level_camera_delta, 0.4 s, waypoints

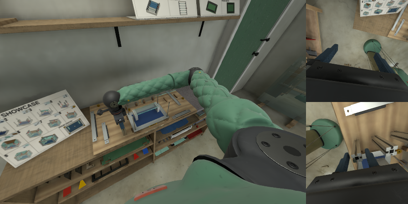R -198 547 374, 0 100 0, -46 0 89, 47. L -730 104 35, 0 100 0, 89 0 45, 110. Base. Head -27 43. Camera 1538, 0 69 72, 100 -1 0

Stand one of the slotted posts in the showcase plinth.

R500500500500500500462 L500500500 E501500
